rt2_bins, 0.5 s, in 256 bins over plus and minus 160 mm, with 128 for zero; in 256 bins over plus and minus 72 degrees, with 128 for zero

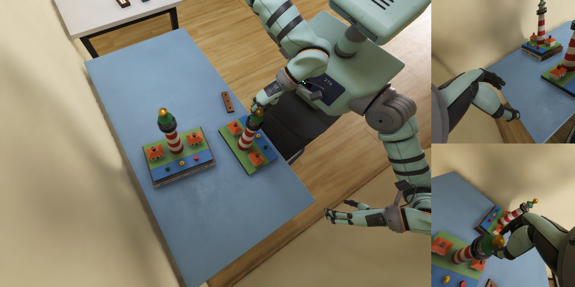R 408 -33 300, 0 0 -100, 93 -36 0, 17, tips 10 18 104, 13 59 105, 5 36 56. L 412 334 220, -13 -41 -90, -96 30 0, 59, tips 12 -4 104, 18 -76 105, 4 -75 105. Base. Camera 749 113 819, -29 -27 -92, -76 65 5

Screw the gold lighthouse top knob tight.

0 128 128 128 128 128 171 207 130 133 128 128 124 128 128 129 132 128 128 128 128 128 128 66 128 128 128 128 128 128 128 128 128 128 128 128
